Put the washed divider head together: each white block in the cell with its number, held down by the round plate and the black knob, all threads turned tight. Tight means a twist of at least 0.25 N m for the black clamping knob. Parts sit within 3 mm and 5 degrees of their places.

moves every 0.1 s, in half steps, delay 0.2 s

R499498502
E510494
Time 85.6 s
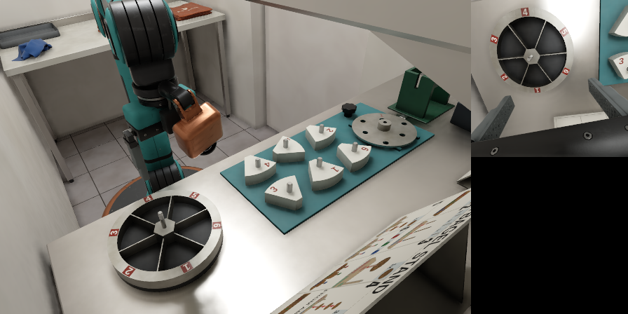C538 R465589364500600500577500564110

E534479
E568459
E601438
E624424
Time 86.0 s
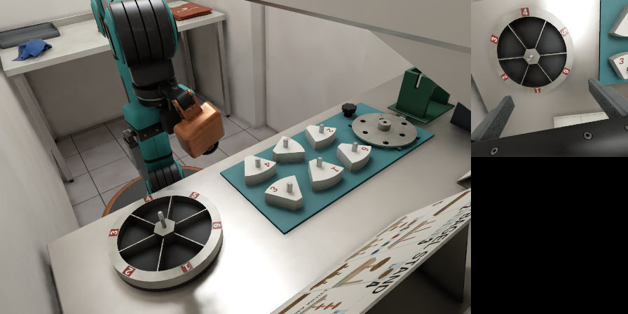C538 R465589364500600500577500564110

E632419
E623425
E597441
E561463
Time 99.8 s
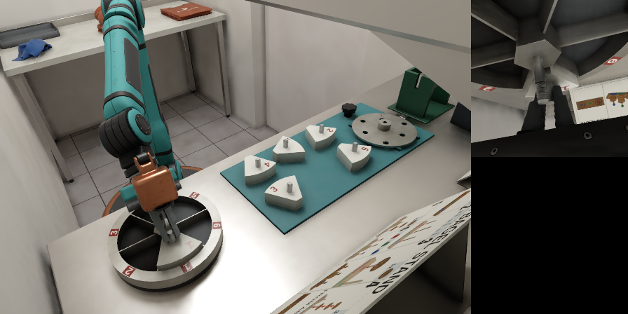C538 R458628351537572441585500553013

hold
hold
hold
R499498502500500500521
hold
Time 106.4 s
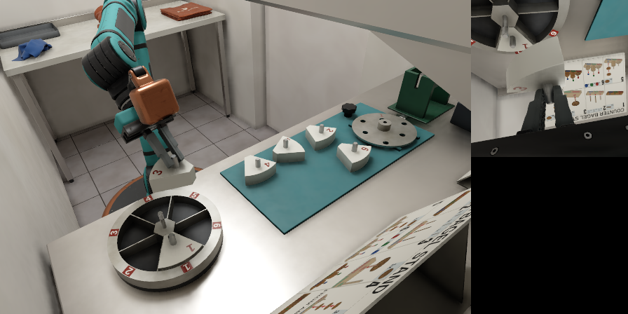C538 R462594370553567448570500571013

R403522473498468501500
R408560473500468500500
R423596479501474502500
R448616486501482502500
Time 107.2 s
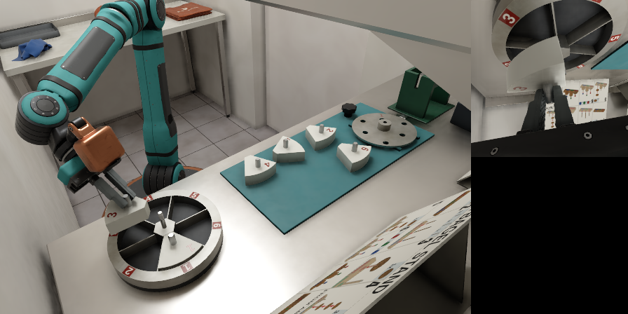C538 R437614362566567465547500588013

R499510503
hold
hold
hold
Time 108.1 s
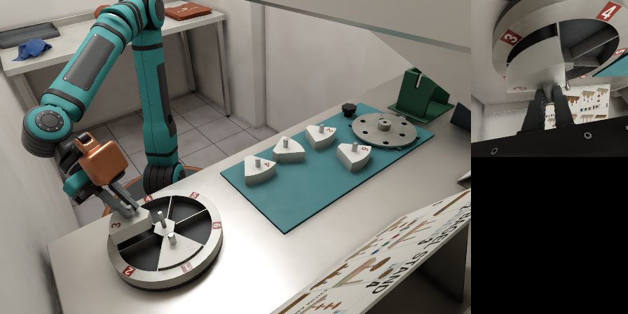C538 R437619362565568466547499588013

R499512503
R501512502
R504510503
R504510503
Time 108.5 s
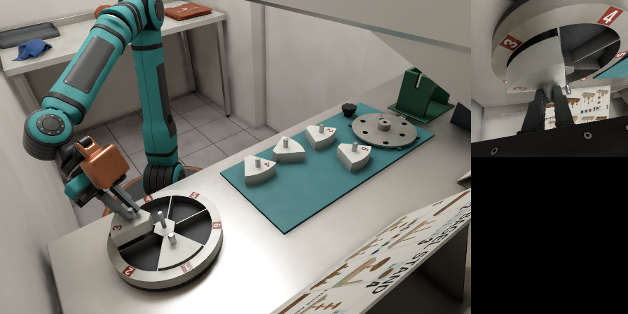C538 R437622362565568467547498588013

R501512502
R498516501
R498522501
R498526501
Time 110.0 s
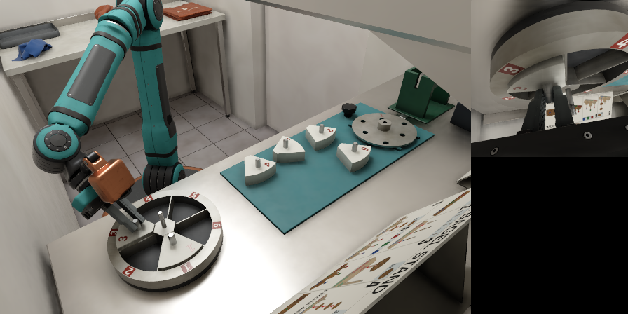C538 R438630362565568466547499588013

hold
hold
R500488500
R500466500
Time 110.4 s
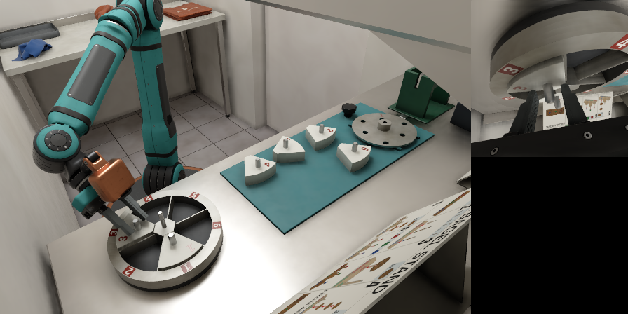C538 R438630362565568466547499588034

R501434502
R503398505
R521386518500490500500
R548398540500476500500
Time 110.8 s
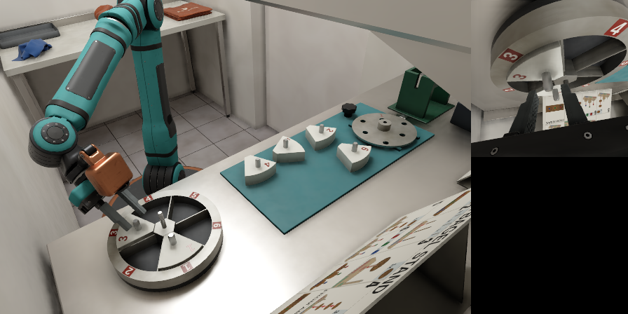C538 R438624362565568466547499588034

R581434564500458500500
R605476581500448500500
R617510593500440500500
R622526596500438500500
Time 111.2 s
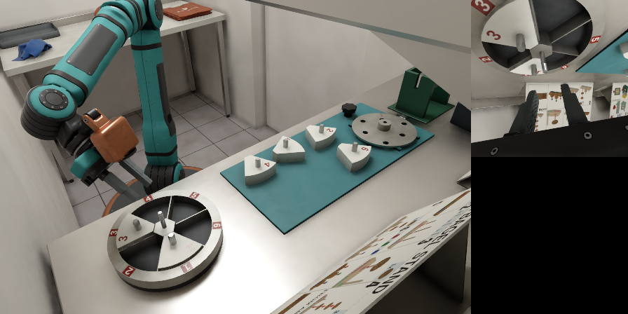C538 R446609369569568476533499594034

R622530598500436500500
R621530597500438500500
R622532599500436500500
R621532600500438500500
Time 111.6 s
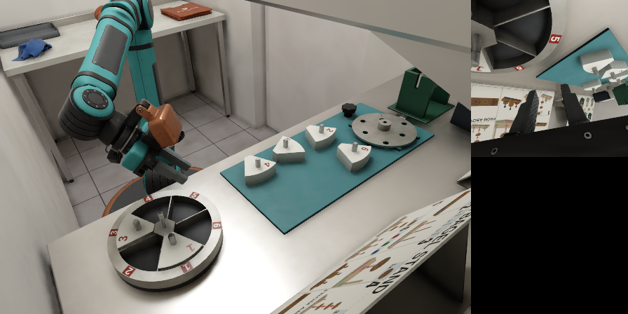C538 R467613384572569501499500600034

R618532597500438500500
R612528592500442498500
R596524580501450498500
R574520562501460498500
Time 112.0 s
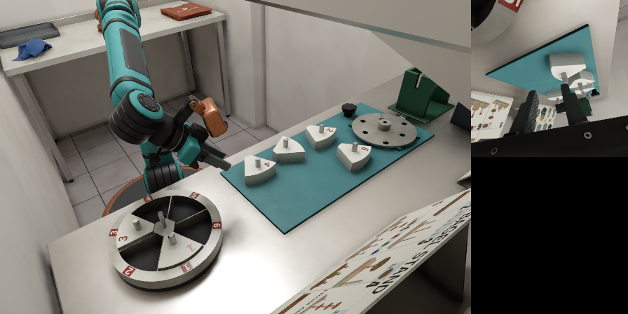C538 R487618400567570525465500594034

R548512543501474498500
R525506521501486498500
hold
hold
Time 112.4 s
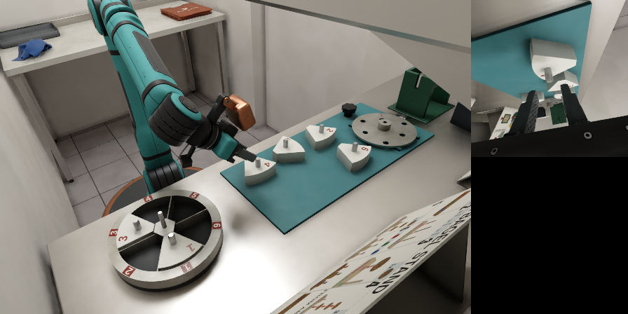C538 R499621410560570539445500584034

hold
R507512507
R515526513
R522538517
R522540517
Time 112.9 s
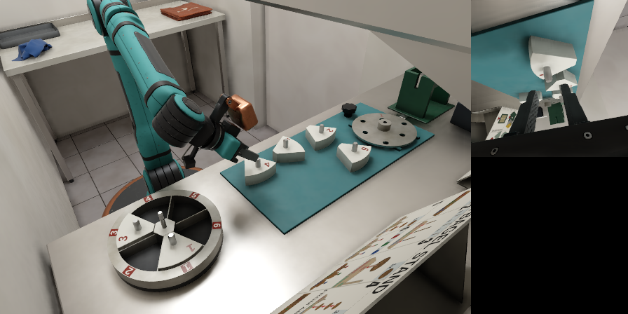C538 R500622410560569540444500583034

R519536515
R513530513
R509522508
R506516506500500500466
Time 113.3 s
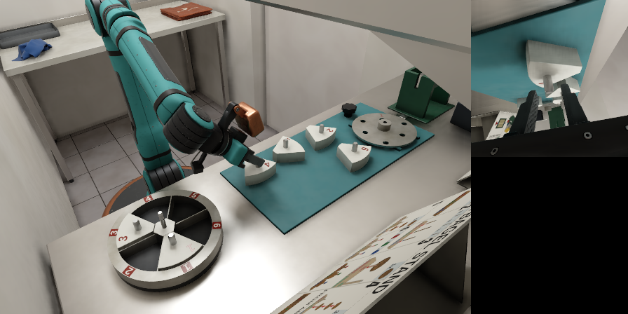C538 R504628413560569540444500583034

hold
hold
hold
R499496502
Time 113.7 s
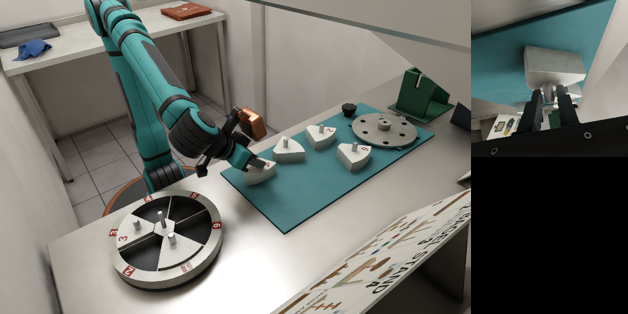C538 R505632414560569540444500583013

R499482502
R496462499500504500500
R487434494500516500500
R474412488500534500500
R457408478498558499500
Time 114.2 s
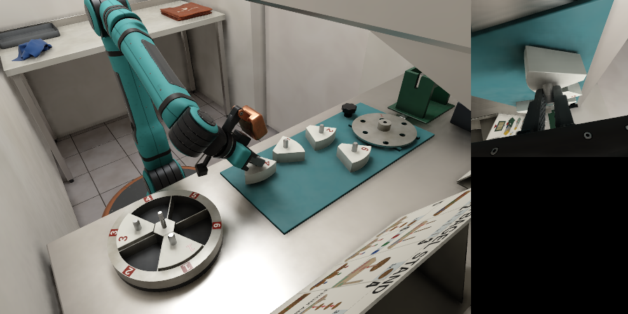C538 R505630414560569540445500583013

R442418469498580499500
R432438460498596499500
R426458457500606500500
R424476457498608500500
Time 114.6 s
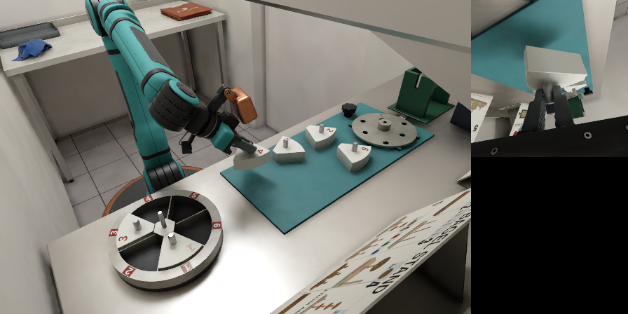C538 R500616411568570522469500595013

R423484457498608500500
R426490460498600500500
R430490463498592501500
R437494466497582499500
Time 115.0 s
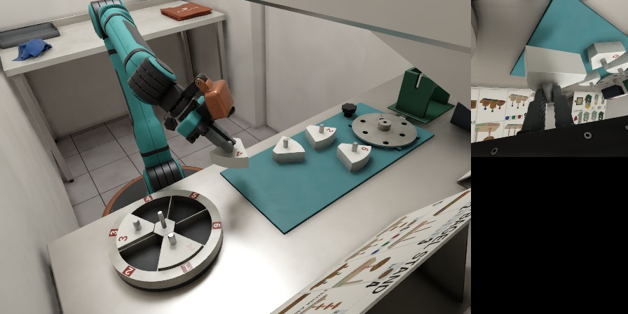C538 R487611403568570480529499596013

R443494467497576499500
R447494471497570500500
R449494472499568501500
R446494472497570500500
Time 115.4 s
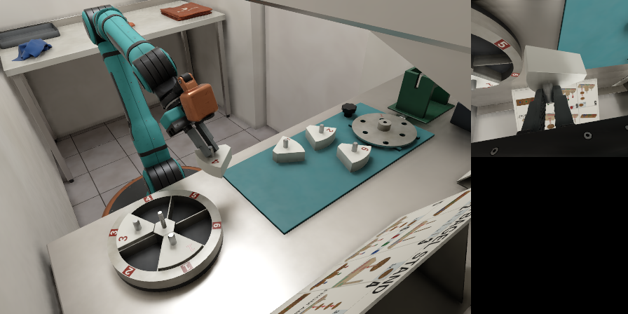C538 R476610397550570449571500570013

R443492470498576499500
R438492468498584499500
R432492465499590502500
R425494460500598502500
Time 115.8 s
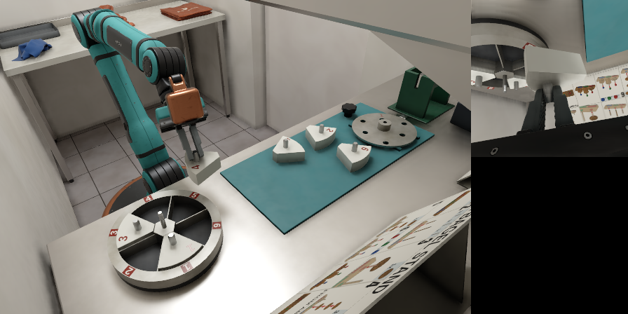C538 R467610393526570433593500536013

R422494461498604502500
R419500462498608502500
R421506463498608502500
R425522466499602503500
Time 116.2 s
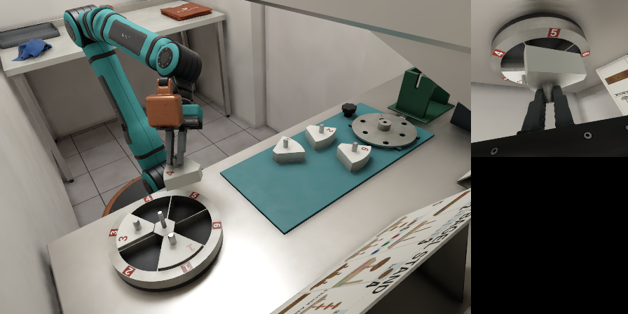C538 R455609387489570430599499483013

R435536471499590503500
R451546481501566504500
R469548488500542503500
R484536497
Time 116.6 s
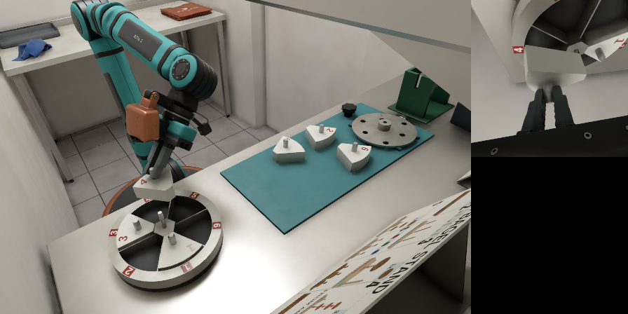C538 R443612381451570448573499431013

R493520499500508500500
hold
hold
hold
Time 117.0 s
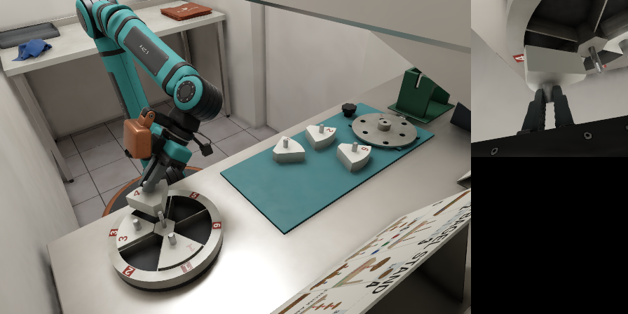C538 R439619379442569457559500419013

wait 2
R497500500499500502500
R497504500
R497508500
R499510502
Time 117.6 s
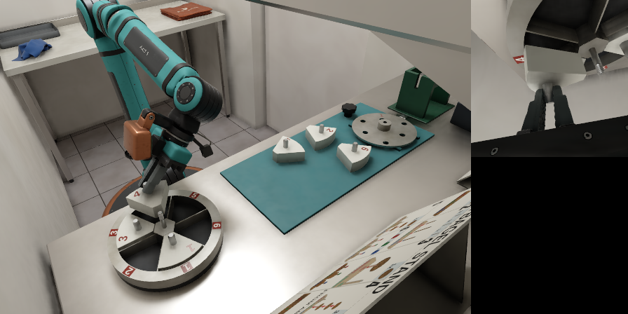C538 R439619379442569458559500419013

R499512502
R500510500
R501510498
R501510498
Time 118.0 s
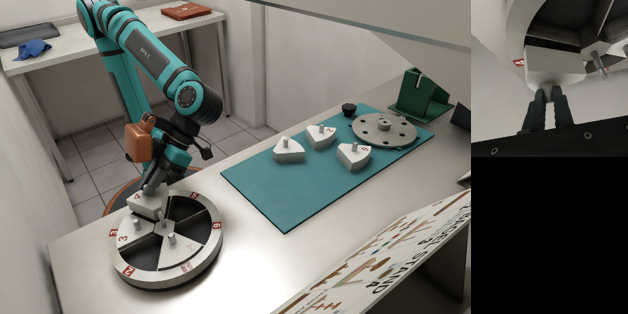C538 R439621379441569458559500419013

R500512500
R499518502
R498524503
R498528503
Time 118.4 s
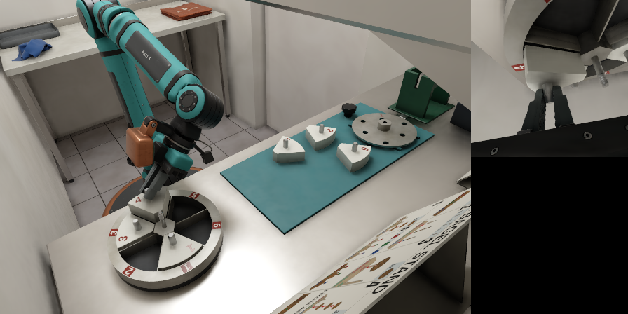C538 R439624378441569458559500419013

R499526504
R500520503
R499514502
hold
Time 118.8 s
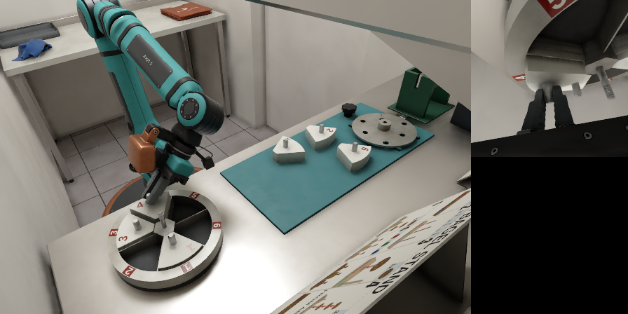C538 R439628379441569458559500419013

R499502502
hold
hold
R499500502500500500521
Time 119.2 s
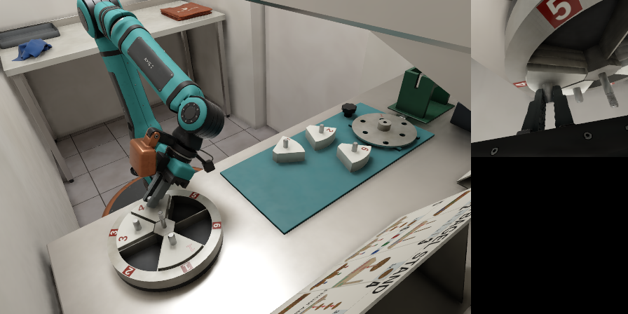C538 R439630379441569458559500419013

hold
hold
hold
R499486502
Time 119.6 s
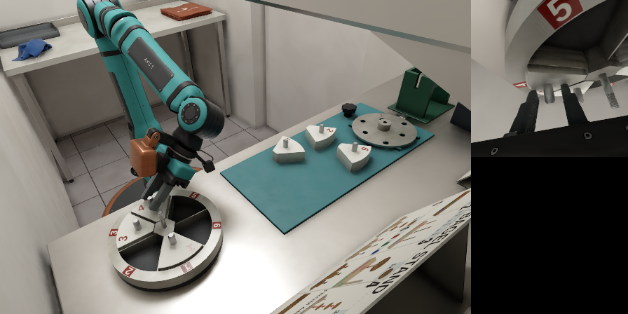C538 R439631379441569458559500419034

R499466502
R516450512500492500500
R545444533500478500500
R577452557500462500500
R603470573500450500500
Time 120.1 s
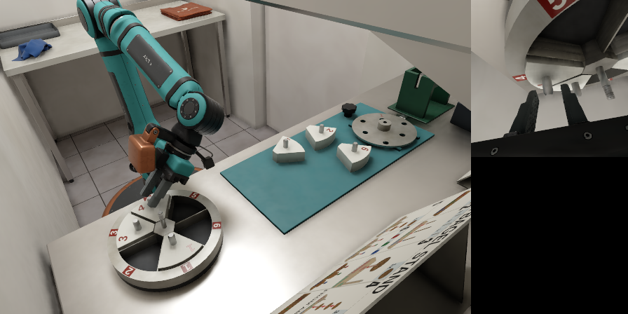C538 R439627379442569457559500419034

R614488583500442500500
R622498585500438500500
R623500588502438499500
R626502589502438499500
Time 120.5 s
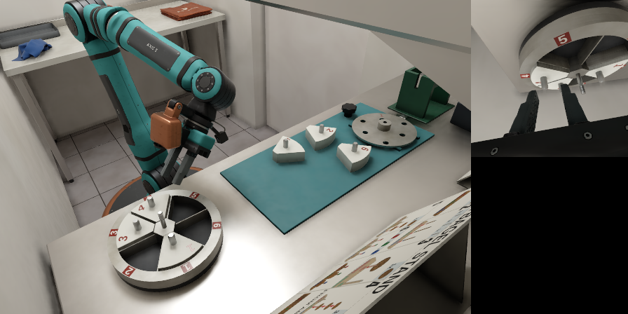C538 R454621389454569444577500437034

R626502590502438499500
R626502591501436497500
R626502590501436497500
R625502591501436498500
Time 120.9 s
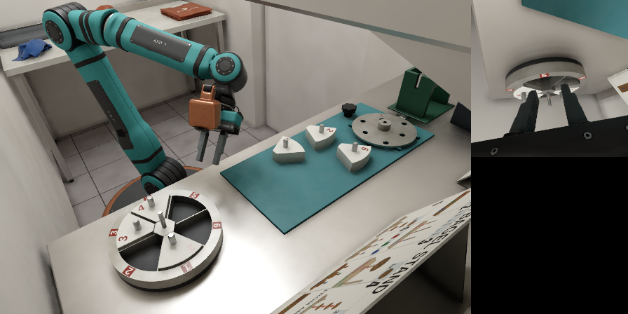C538 R475621404476568431595501468034

R627504590502436500500
R627502591502436498500
R623502590502438498500
R616502585502442498500
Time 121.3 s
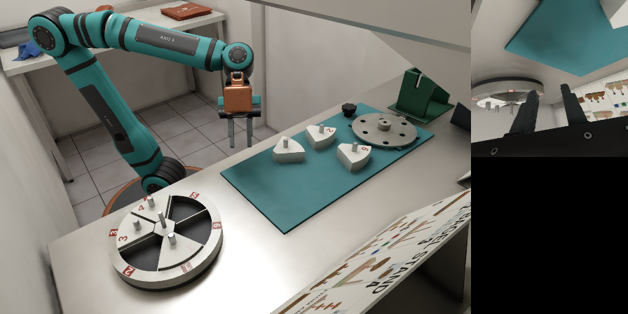C538 R496621419502568427600501504034

R600502575502450498500
R579502557501460498500
R550500538501474498500
R526498520501486498500
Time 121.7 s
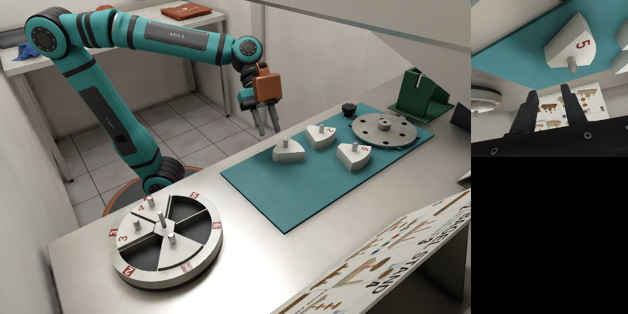C538 R516621433525569432593501536034

hold
hold
hold
hold
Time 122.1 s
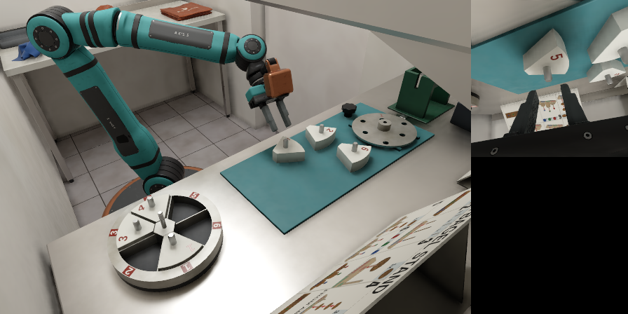C538 R522621437533569436589500546034

R501512494
R506526485
R509538478
R509540478
R508536481
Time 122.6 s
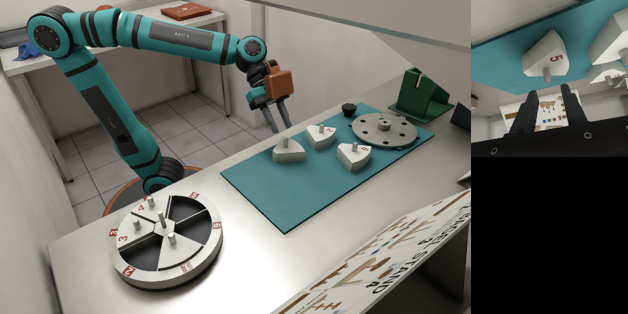C538 R523623436534569436589500547034

R507530486
R506522489
R504516493500500500466
R499508497
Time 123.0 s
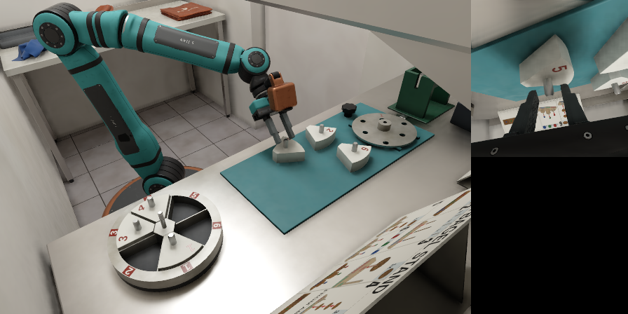C538 R525630433534569436589500546034

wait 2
R499500502
R498486499
R493466496500498500500
R481436485500496500500
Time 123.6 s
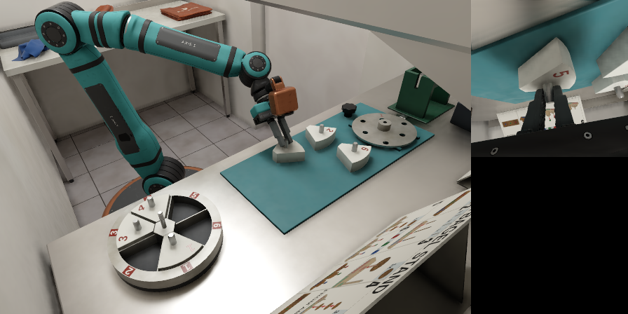C538 R525632432534569436588500547013

R462414473498492499500
R437410453498486499500
R418418437498482499500
R410438427498480499500
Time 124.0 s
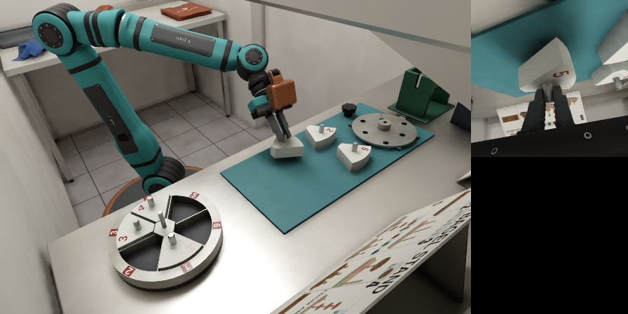C538 R523624430535569437588500548013

R412456429498482499500
R417470433498482499500
R422480437498484499500
R424486441498484499500
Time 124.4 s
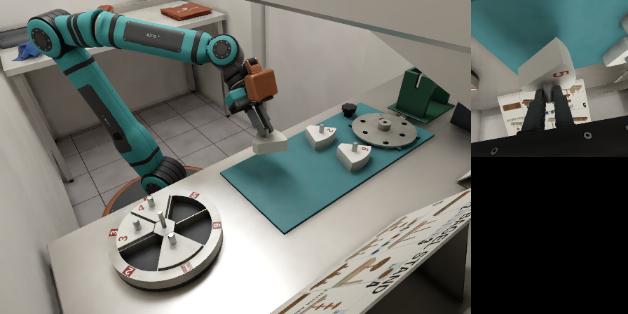C538 R509613418542569441582500558013

R428490443498486499500
R429492444499486502500
R432492444499486502500
R432494444499486501500
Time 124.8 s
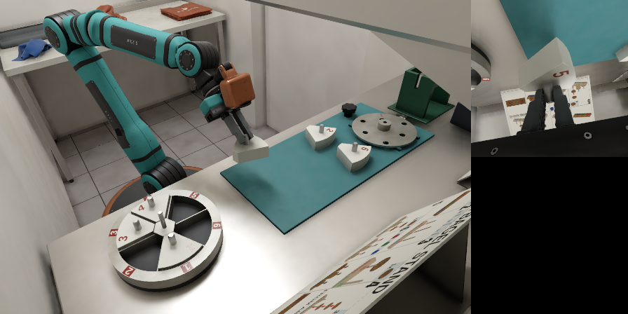C538 R496610408548569445575499566013

R432494444499484499500
R432494444499484499500
R430496442499484501500
R429500440499486501500
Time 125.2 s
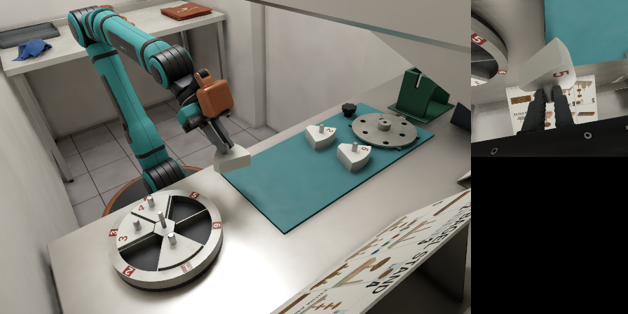C538 R485610399553569450569499572013

R429506440498486501500
R426512439500484500500
R422524435500482500500
R423538436501482502500
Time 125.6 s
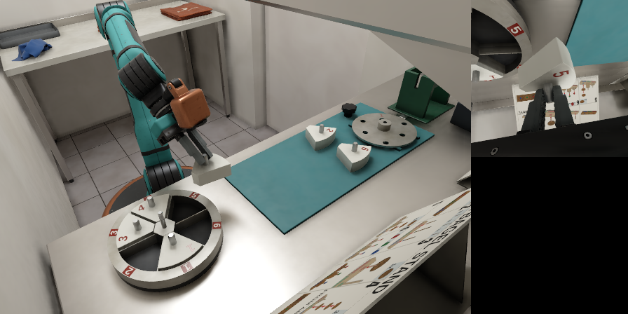C538 R473610389557568455563500578013

R439546450
R463546470499492503500
R483532489
hold
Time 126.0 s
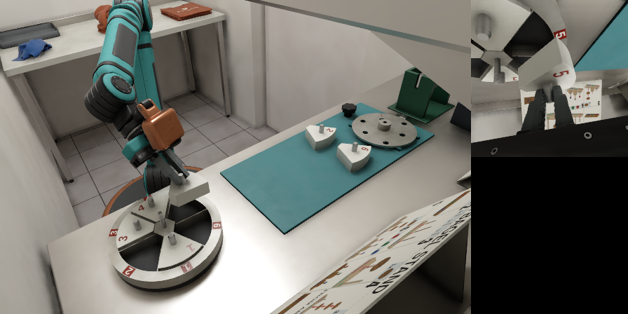C538 R461615378561568460555500584013

R497502502500500500500
hold
hold
R498498501
